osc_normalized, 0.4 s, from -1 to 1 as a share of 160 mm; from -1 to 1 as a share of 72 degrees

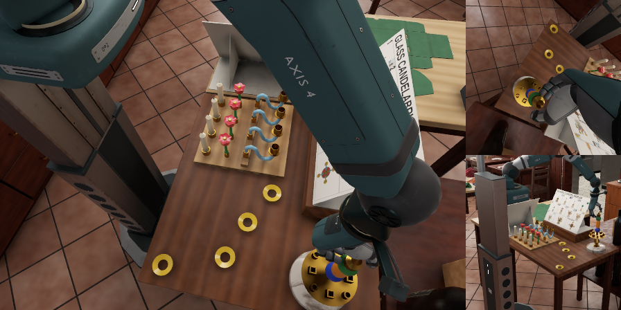R 637 -252 293, 59 -12 -80, -78 16 -60, 40, tips 14 20 124, 21 75 125, 4 74 125. Base. Camera 476 -380 799, -15 50 -86, 98 21 -5

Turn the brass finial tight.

[-0.005, -0.007, 0.000, 0.000, 0.000, 0.069, 0.16, 0.005, -0.008, 0.000, 0.001, -0.008, 0.000, 0.000, 0.000, 0.000, 0.000, 0.000, 0.000]
